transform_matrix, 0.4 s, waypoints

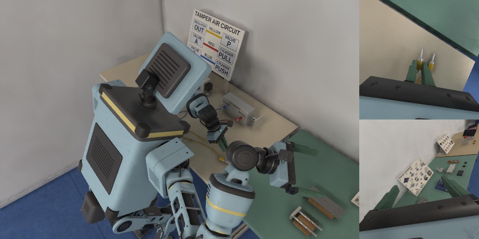R 271 -630 455, 69 -67 -26, -72 -67 -20, 110. L 401 -197 49, 16 -48 -86, -94 -33 0, 13. Base. Camera -240 -745 1065, 41 59 -70, 80 -60 -4
right matrix: 0.042 -0.718 0.694 0.271 -0.322 -0.668 -0.671 -0.630 0.946 -0.195 -0.259 0.455; gripper: 0.110
left matrix: 0.285 -0.944 0.165 0.401 -0.812 -0.329 -0.481 -0.197 0.509 0.004 -0.861 0.049; gripper: 0.013
base: 0.000 0.000 0.000

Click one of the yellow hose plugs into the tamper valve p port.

right matrix: 0.042 -0.718 0.695 0.271 -0.322 -0.668 -0.671 -0.629 0.946 -0.195 -0.259 0.456
left matrix: 0.453 -0.851 0.266 0.416 -0.735 -0.525 -0.429 -0.128 0.505 -0.001 -0.863 0.097; gripper: 0.000
